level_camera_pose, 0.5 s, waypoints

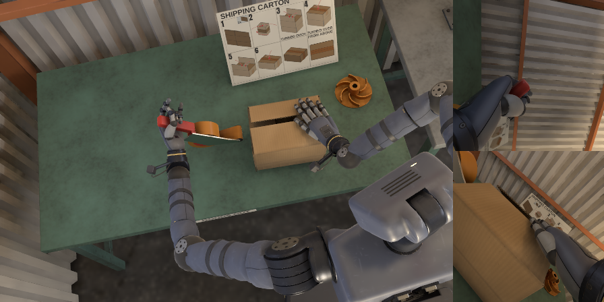R 99 1514 673, -20 91 36, -42 -41 81, 28, tips 52 106 73, 27 144 96, 4 154 102, -17 145 98, -40 123 85. L -323 1325 694, 41 -66 62, 64 -28 -72, 0, tips 21 -70 101, 22 -75 127, 5 -32 80, -9 -27 77, -34 -78 112. Base. Camera 1674, -11 92 37, 99 12 0
R525879418480591536458459581028t500500500i500500500m500500500r500500500l500500500 L419831423541434562564472428000t500500500i500500500m500500500r500500500l500500500 B500500500

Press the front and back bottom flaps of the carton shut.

R525888418480591537457458580030t504497502i500498502m500501499 L419831424541433562563472428000t502484483i499513499m501502495r500502497l501498500
